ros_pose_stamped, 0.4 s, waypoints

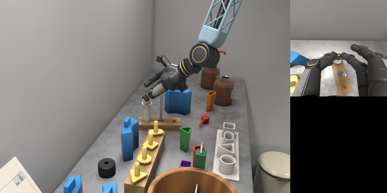R 799 -198 155, 71 -23 -67, -26 -97 6, 10, tips 0 -17 177, 30 45 178, 0 16 179, -30 63 178. Base. Camera 707 830 623, 10 -90 -42, -99 -11 1
pose: {position: {x: 0.7993, y: -0.1983, z: 0.1552}, orientation: {x: 0.907, y: -0.107, z: 0.401, w: 0.078}}
gripper: {position: 0.0098}
thumb: {thumb_x: 0.0000, thumb_y: -0.0166, thumb_z: 0.1766}
index: {index_x: 0.0303, index_y: 0.0450, index_z: 0.1784}
middle: {middle_x: 0.0000, middle_y: 0.0164, middle_z: 0.1791}
ring: {ring_x: -0.0303, ring_y: 0.0627, ring_z: 0.1780}
base: {forward: 0.0000, left: 0.0000, turn_left: 0.000}

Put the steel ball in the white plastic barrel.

pose: {position: {x: 0.7994, y: -0.1983, z: 0.1510}, orientation: {x: 0.906, y: -0.107, z: 0.402, w: 0.078}}
gripper: {position: 0.0000}
thumb: {thumb_x: 0.0000, thumb_y: -0.0113, thumb_z: 0.1749}
index: {index_x: 0.0303, index_y: 0.0447, index_z: 0.1783}
middle: {middle_x: 0.0000, middle_y: 0.0088, middle_z: 0.1764}
ring: {ring_x: -0.0303, ring_y: 0.0627, ring_z: 0.1779}
base: {forward: 0.0004, left: 0.0000, turn_left: 0.000}
